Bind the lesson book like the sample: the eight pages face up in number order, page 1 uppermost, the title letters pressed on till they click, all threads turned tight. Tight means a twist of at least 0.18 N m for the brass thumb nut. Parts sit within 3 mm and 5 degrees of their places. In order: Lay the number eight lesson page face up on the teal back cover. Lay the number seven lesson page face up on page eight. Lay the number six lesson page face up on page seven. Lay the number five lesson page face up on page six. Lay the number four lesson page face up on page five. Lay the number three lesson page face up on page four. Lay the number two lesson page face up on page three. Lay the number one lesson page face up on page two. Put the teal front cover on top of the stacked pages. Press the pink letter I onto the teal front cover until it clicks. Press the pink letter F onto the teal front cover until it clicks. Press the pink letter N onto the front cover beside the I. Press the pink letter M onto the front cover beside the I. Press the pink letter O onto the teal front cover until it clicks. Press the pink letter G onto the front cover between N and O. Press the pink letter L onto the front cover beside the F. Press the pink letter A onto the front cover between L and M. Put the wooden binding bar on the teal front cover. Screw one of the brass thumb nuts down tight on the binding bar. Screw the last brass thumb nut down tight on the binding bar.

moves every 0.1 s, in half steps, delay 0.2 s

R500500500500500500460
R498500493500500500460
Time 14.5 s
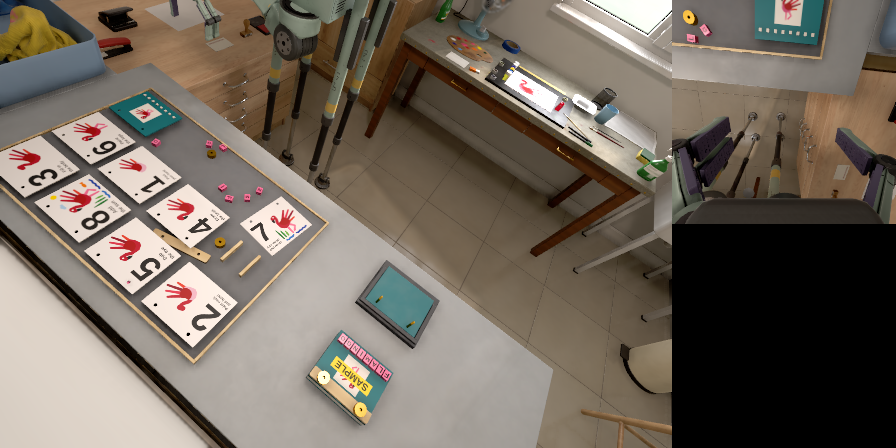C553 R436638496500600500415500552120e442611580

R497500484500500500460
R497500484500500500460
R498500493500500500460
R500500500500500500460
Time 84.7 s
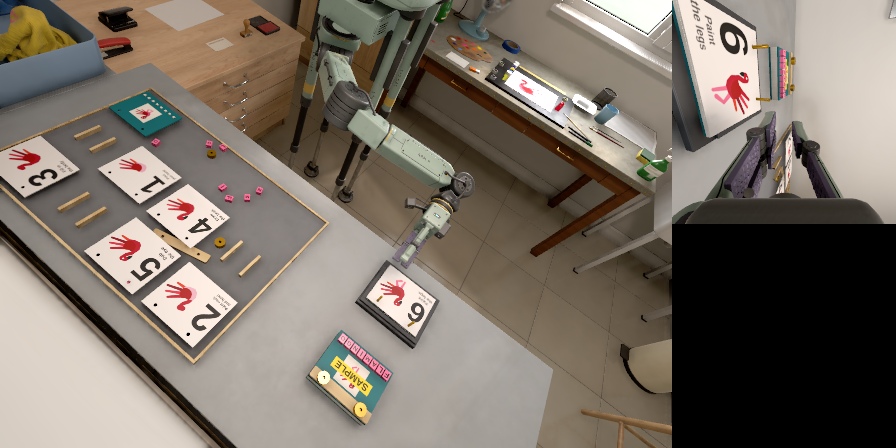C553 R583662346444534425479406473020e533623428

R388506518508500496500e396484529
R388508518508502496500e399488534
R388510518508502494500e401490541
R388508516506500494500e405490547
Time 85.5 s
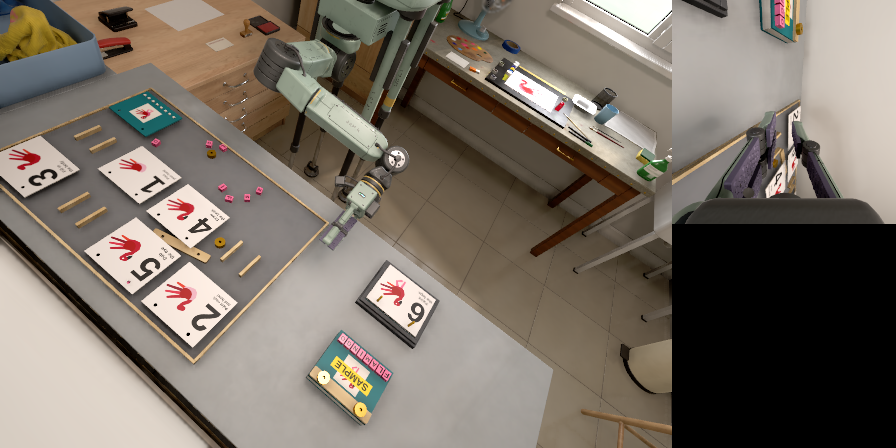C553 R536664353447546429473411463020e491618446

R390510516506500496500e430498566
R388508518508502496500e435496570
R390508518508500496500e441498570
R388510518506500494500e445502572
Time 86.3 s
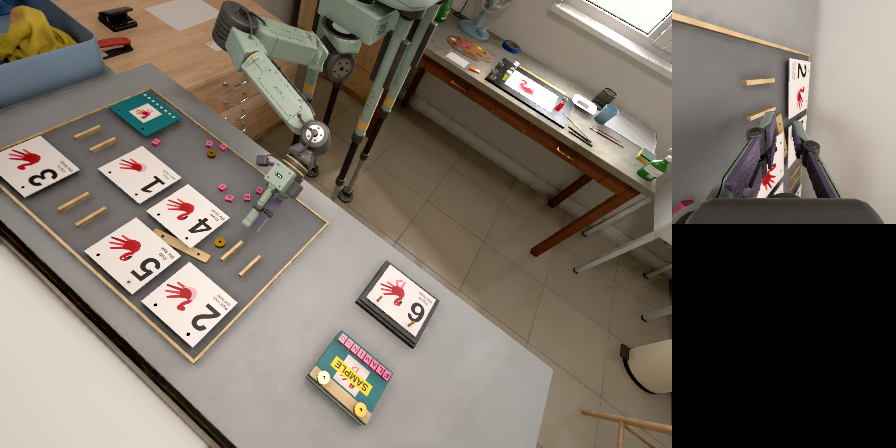C553 R489667361451557434466418454020e465619476

R387508519506500494500e469510563
R388510518506500494500e476510555
R388508518506500496500e481508548
R392510517506500496500e484512539
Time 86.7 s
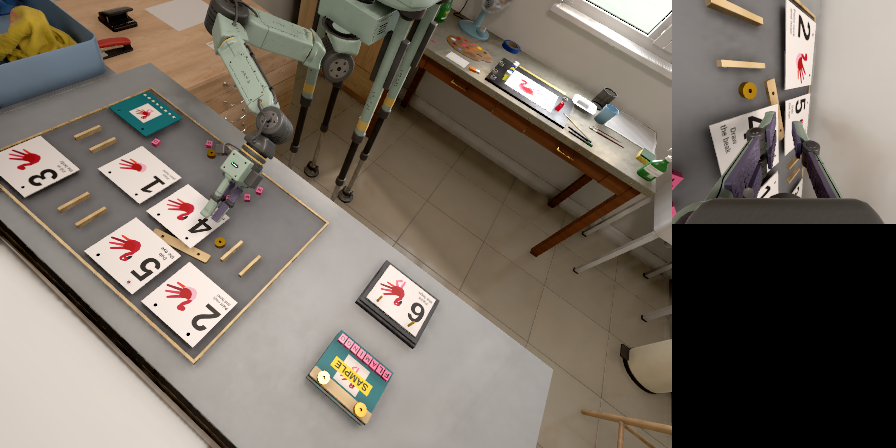C553 R466669365453562437463421450020e459621488

R398516513506500496500e487514531
R406524507506500496500
R436532494
R464536487
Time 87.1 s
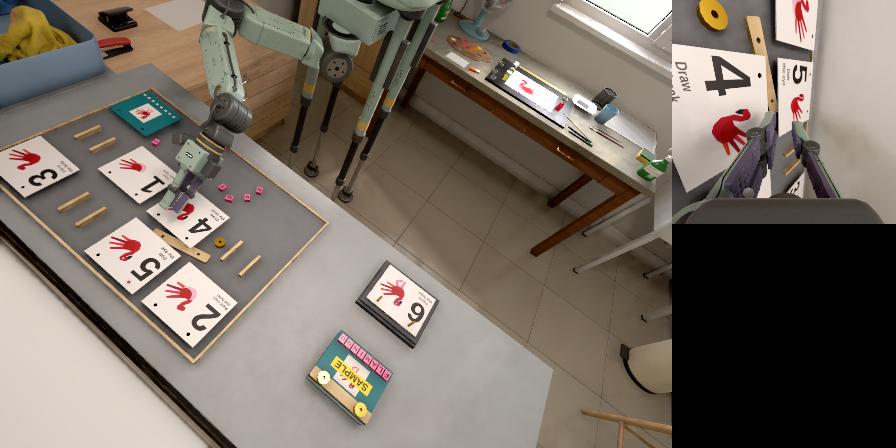C553 R442673368456567440460426446020e456624495

R488528487
hold
hold
hold
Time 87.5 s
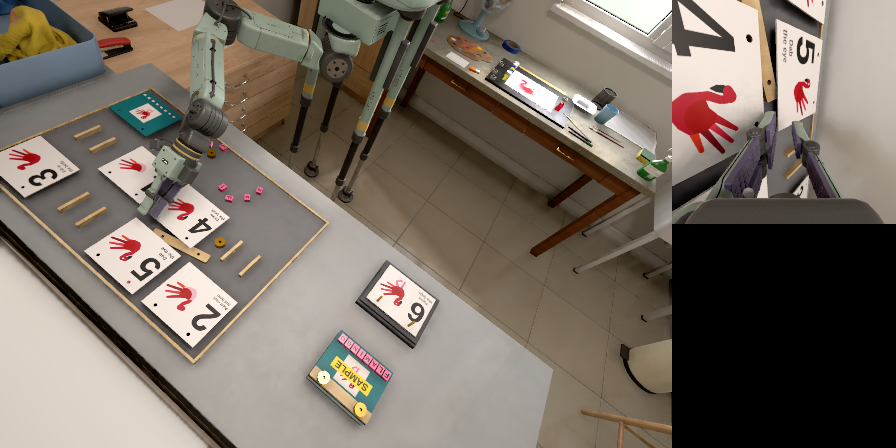C553 R437678367456567440460426446020e456628493

hold
R494508494
R489518488
R487524483502498501500
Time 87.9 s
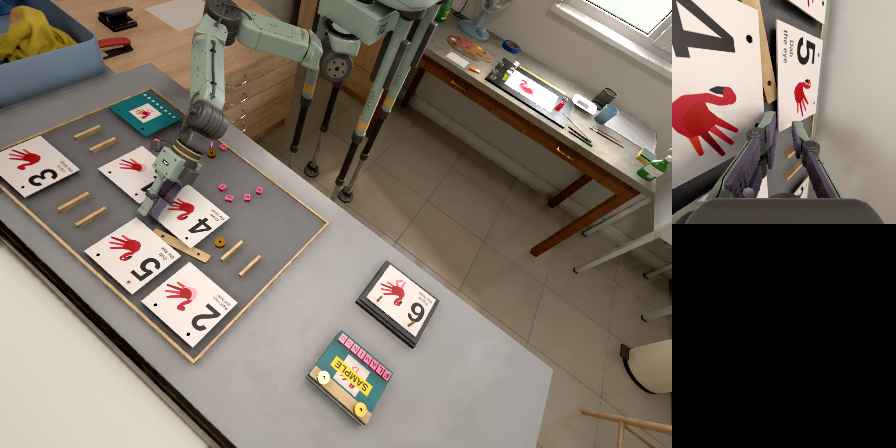C553 R436678366456567440460426446020e456628493

R489520483
R488518485500500500500
R488518485
R491512488
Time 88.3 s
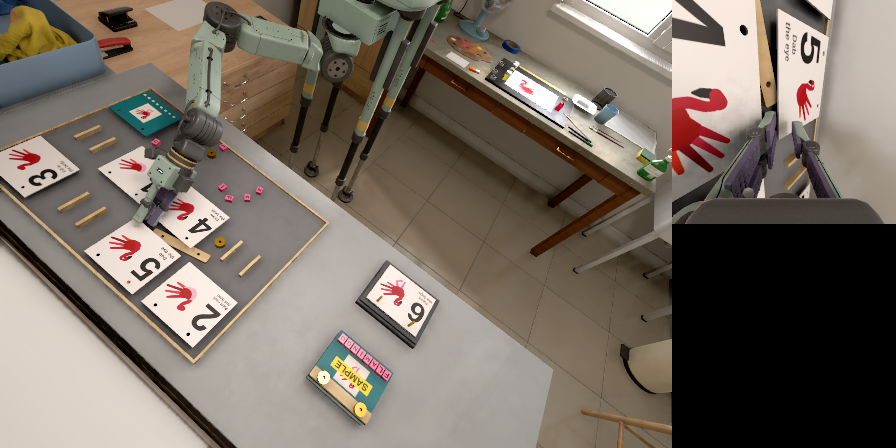C553 R434683363456567440461426445020e456631489

R494504492
R498500495
hold
hold
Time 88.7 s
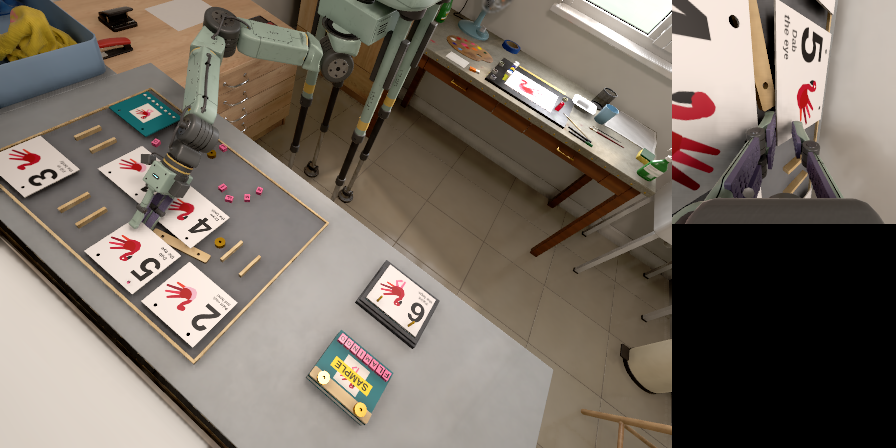C553 R432684361456567440461426445020e456633487

R500500500500500500480
hold
hold
hold
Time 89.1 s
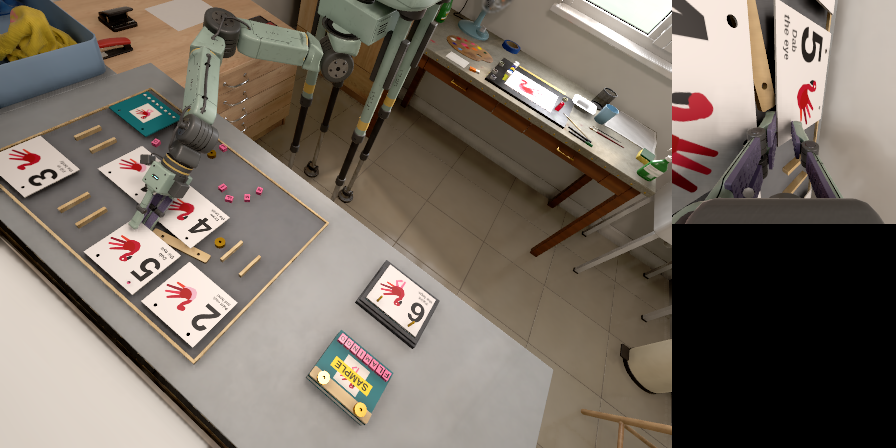C553 R432684361456567440461426445012e456633487

hold
hold
hold
hold
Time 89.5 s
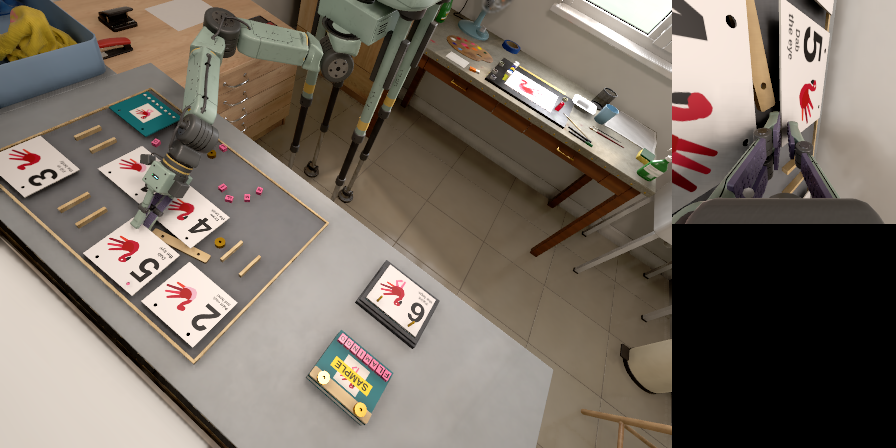C553 R432684361456567440461426446008e456633487

hold
R500478500497500501500e502482501
R500446500494500504500e502468511
R506416500490500509500e504460514
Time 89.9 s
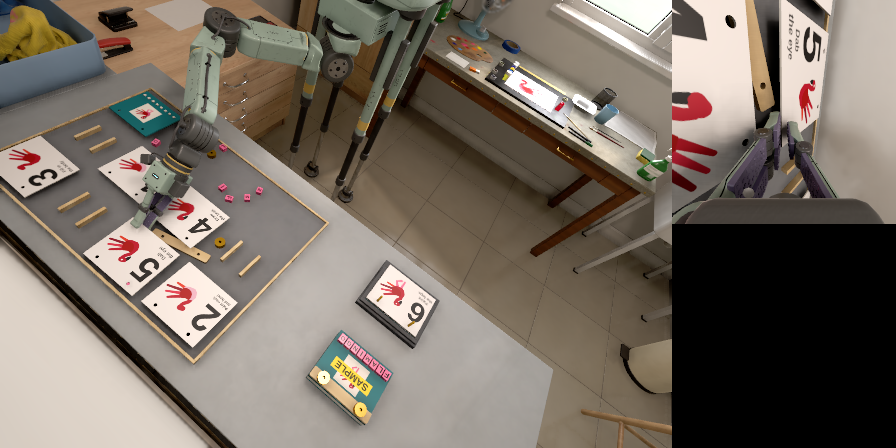C553 R432682361456565439461424447007e456632488

R520408498488500511500e504464514
R553424493488500509500e507466505
R586450490489500507500e510474491
R608478487492500506500e512482477
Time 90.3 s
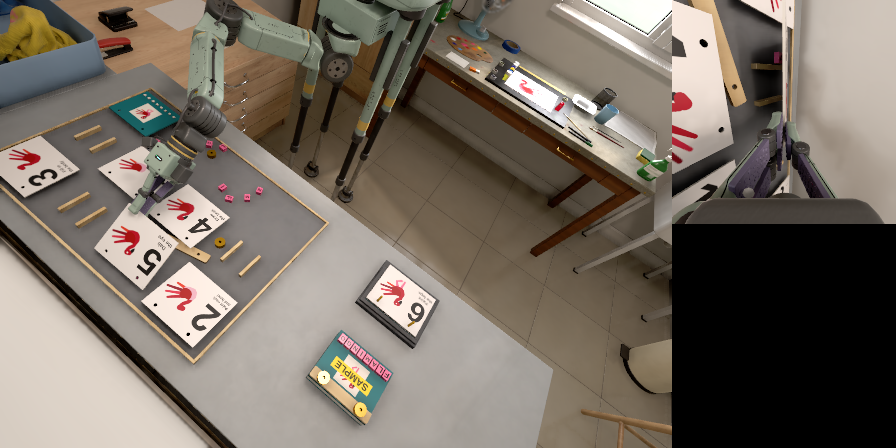C553 R437665360452557434466418454002e457624491

R610492488494500504500e516486467
R613498487497500503500
R615498488497500503500
R615498488497500503500
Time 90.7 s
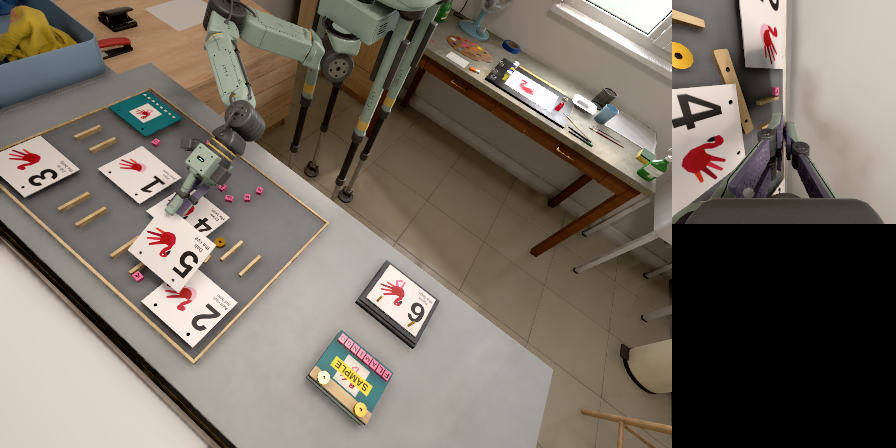C553 R460662358450553431469415457002e460621484

R612498489497500503500e530490445
R615498488495500502500e536490441
R612498489495500502500e538492439
R615498488497500503500e545496433
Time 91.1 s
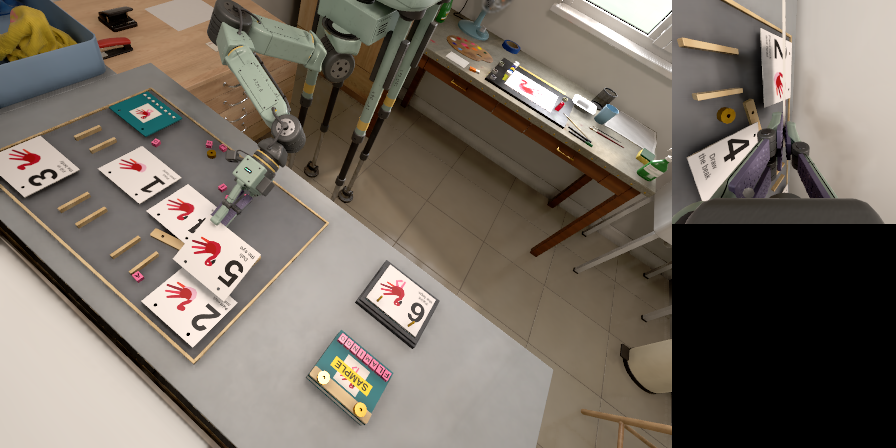C553 R484662355448549430471413460002e466620473

R615498488497500503500e553498429
R612498489497500503500e556500433
R612498489495500502500e561500435
R612498489495500502500e568502433
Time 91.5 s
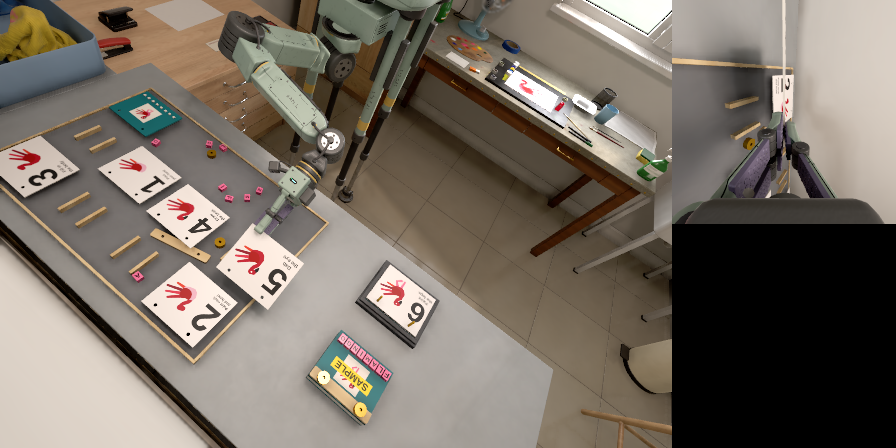C553 R510661352447546429473411463002e476619459

R612498489495500502500e571504436
R612498489497500503500e577504438
R612498489497500503500e582506442
R614498489495500502500e587508446
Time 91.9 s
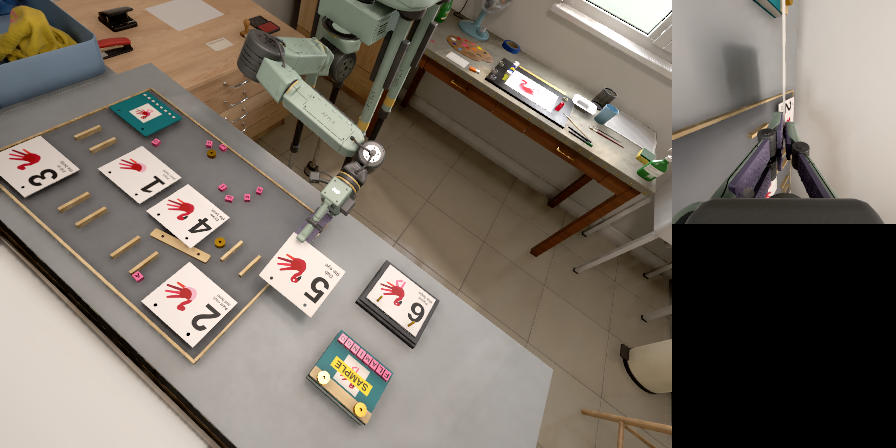C553 R531661349446543428475410465002e491620445

R614498489495500502500e592510450
R614496489495500502500e596510456
R612496489495500502500e599514461
R614498489494498504500e603514466
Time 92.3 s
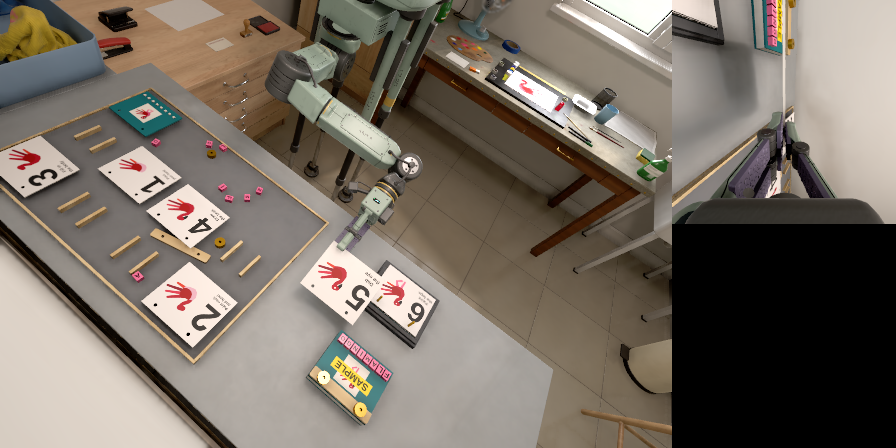C553 R555660347445540427476408468002e510622434

R614500489494498504500e605514473
R612504495492500506500e607516480
R609510503488500509500
R591522513480500514500
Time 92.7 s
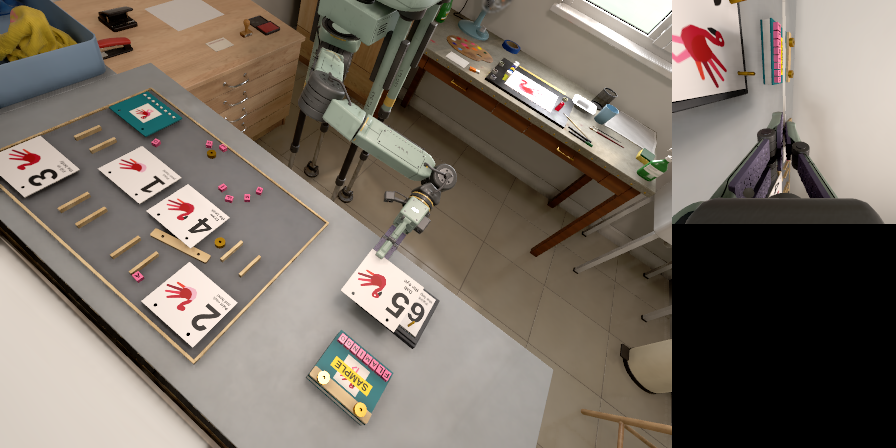C553 R582661345443533425480406473002e532625428

R570538523474500519500
R543548522479500516500
R523548514488500509500
R507530505
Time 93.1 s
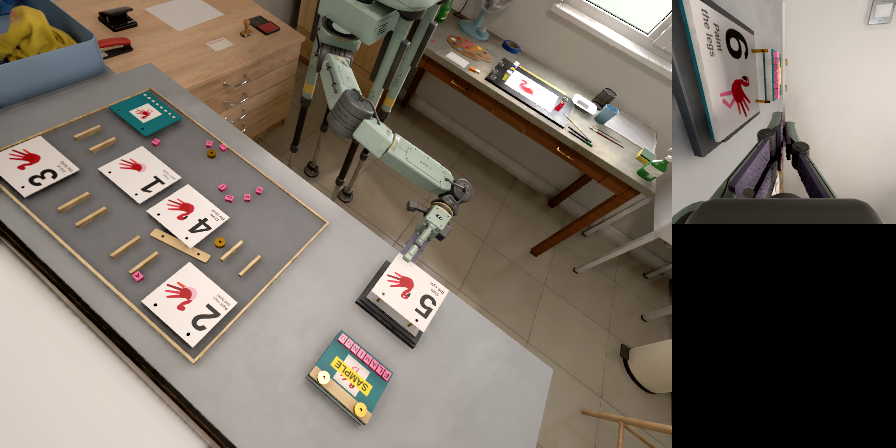C553 R594668348440517422490401486002e549633426

hold
hold
hold
R498506499
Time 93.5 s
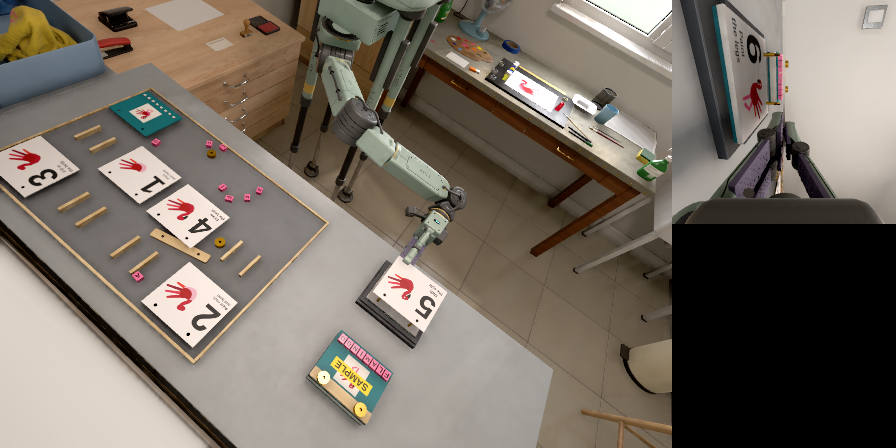C553 R595671349440515421491401488002e551636426

R497512501500502500500
R497516501
R500516500e511504500
R500520500
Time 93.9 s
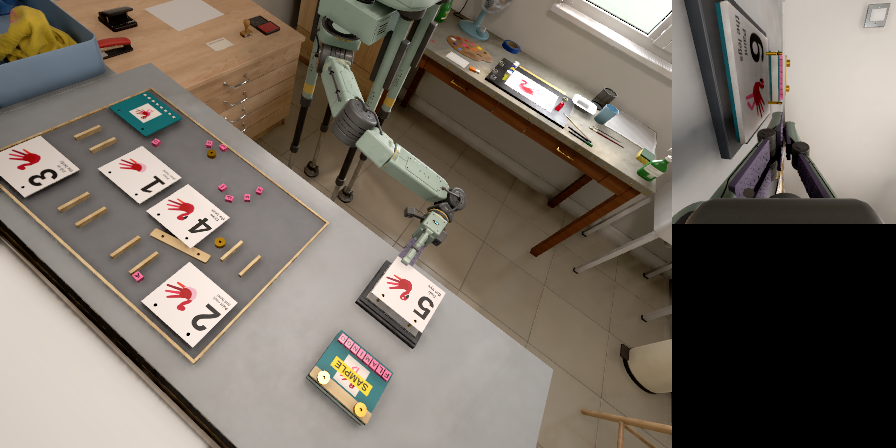C553 R595673349439515422491401488002e551637426

R500524500
R500528500
R500526500
R502516501
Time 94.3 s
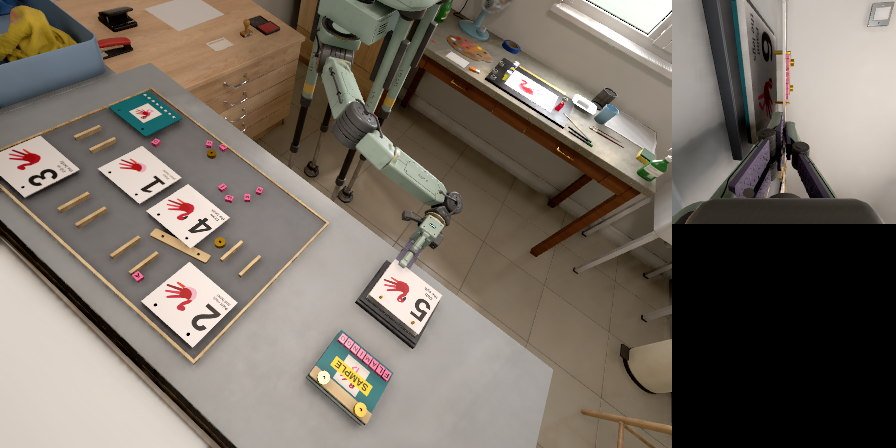C553 R595678349439515422491401488002e552639426

hold
hold
hold
R500500500499500502510
R500500500499500502507
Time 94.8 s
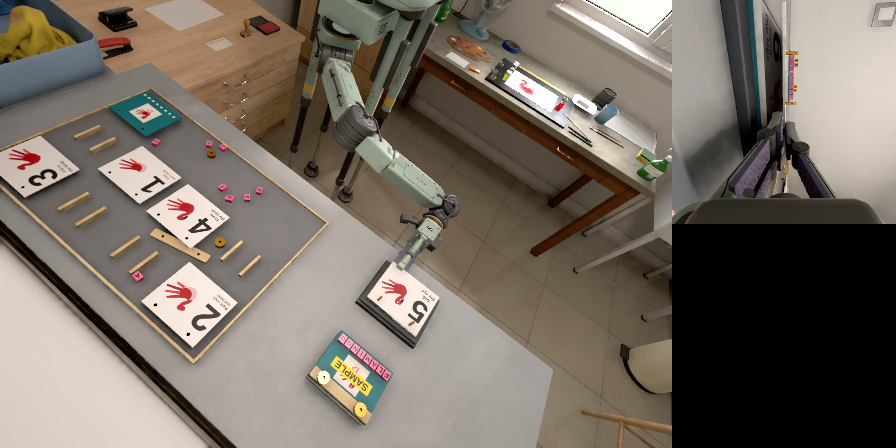C553 R595680349439515422491401488002e552640426

R500500500500500500500
hold
R501500503
R504500506
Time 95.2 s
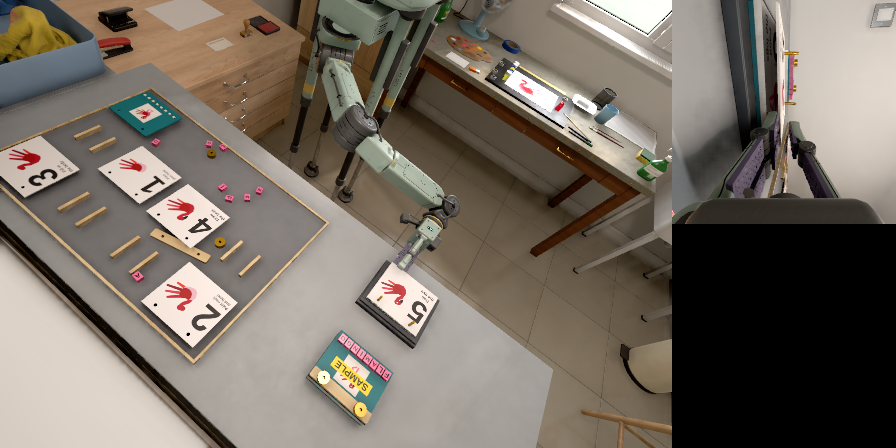C553 R595680349439514422492401488013e553641426

R507500511
R510500514
R511486517503500499507
R512464515508498494500
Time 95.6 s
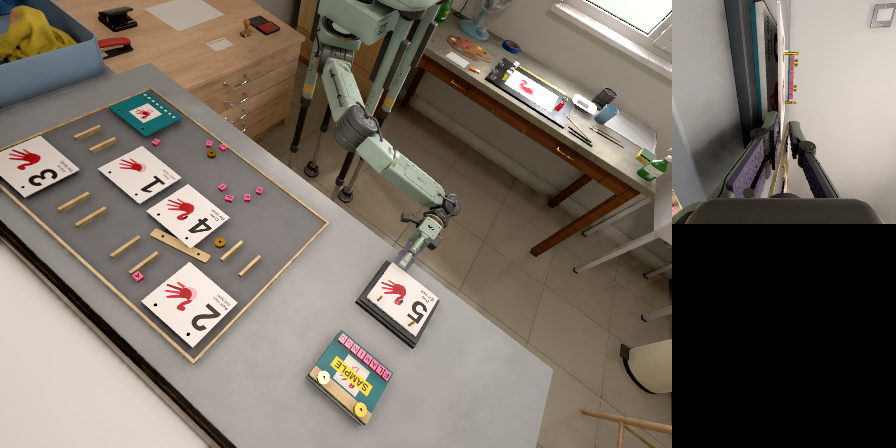C553 R596680351439514422492401488013e553641426

R494438504512498489500e470450502
R468422489518500485500
R438426484520500486500
R412444492518500485500
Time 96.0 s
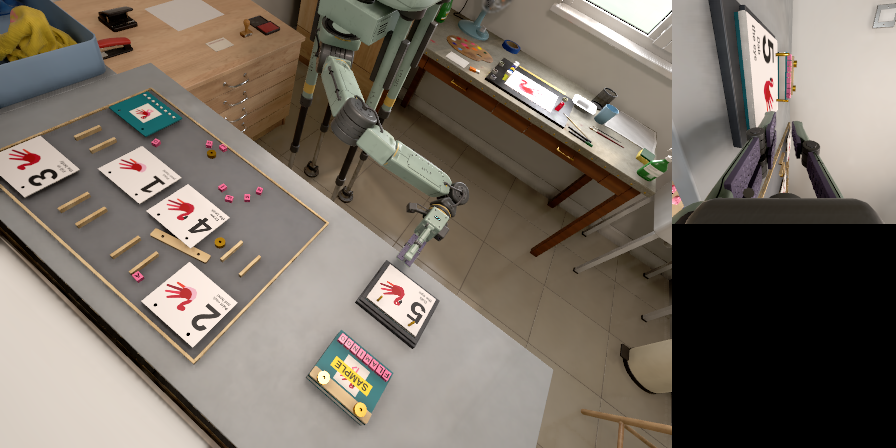C553 R595669352441525423485403480020e548632426

R397468508515500488500e389462514
R394490524512500491500e389470520
R395502533510500495500
R391508538508500494500
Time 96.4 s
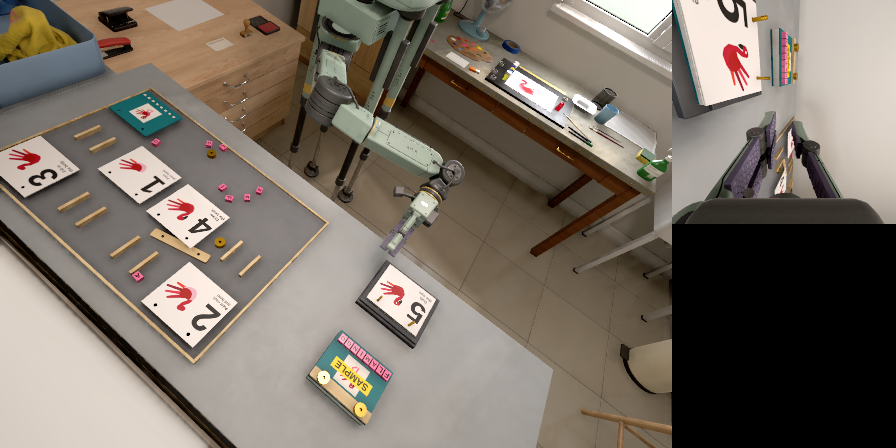C553 R576661353445538426477408469020e525624429

R393510539508502494500e393492539
R395512539508502494500e397490546
R393512539508502494500e398494553
R392512540508502494500e398500560
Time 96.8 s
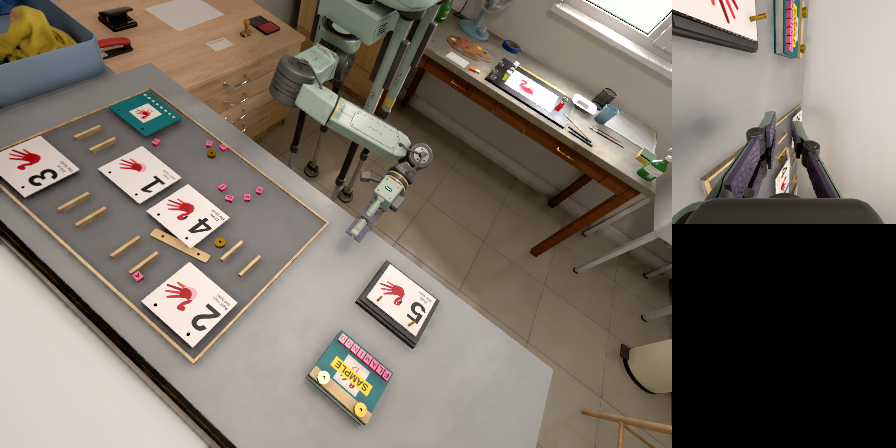C553 R550663363447546429473411463020e502622438

R396512537508500494500e405500566
R393512539508500494500e408498575
R393512539508500494500e414500582
R394510541508500494500e417502590
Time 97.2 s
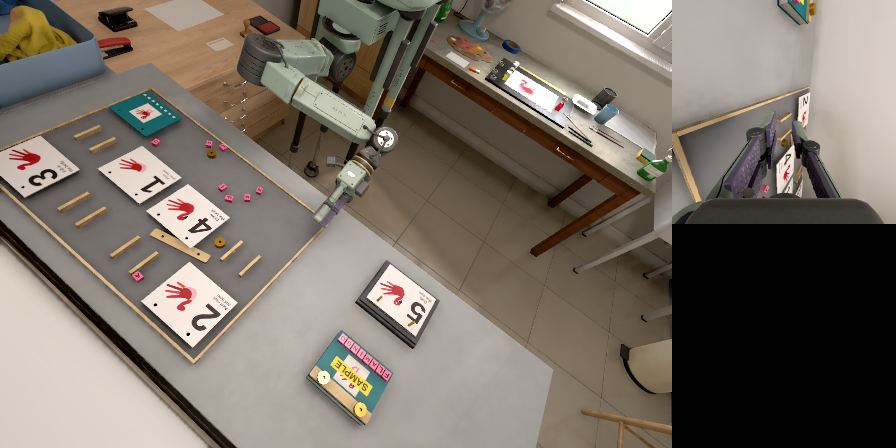C553 R531665370449551431470414459020e482622452

R395510539509500493500e424506594
R395510539509502493500e432508597
R392510540510502495500e439510599
R395510539508500494500e446512604
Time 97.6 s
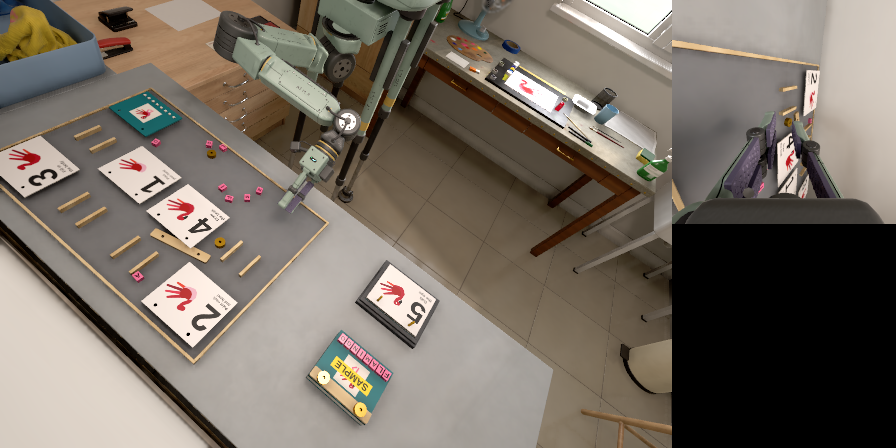C553 R509667379452558434465418454020e466623472

R392510540508500494500e454512607
R397512540508500494500e464512602
R398514536508500494500e472514596
R403520529506500494500e478520586
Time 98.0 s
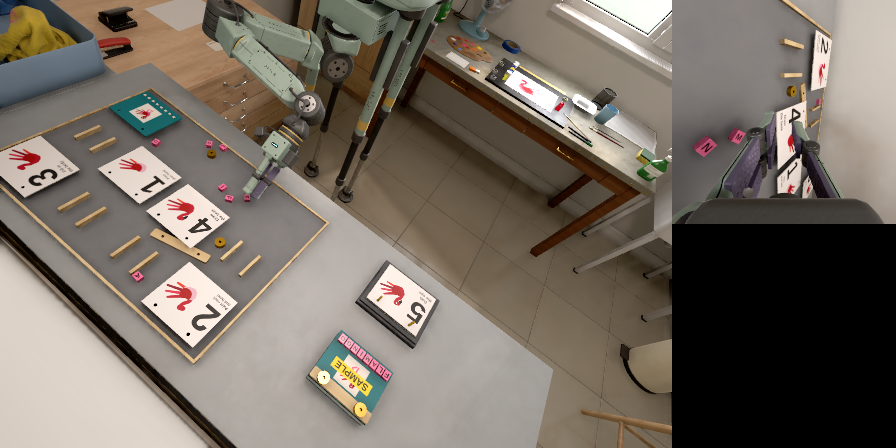C553 R487670387454564438463423449020e456625494

R425528514505500498500e486524552
R453538496e492524516
R477534488e497518497
R493520491500500500500e500508494
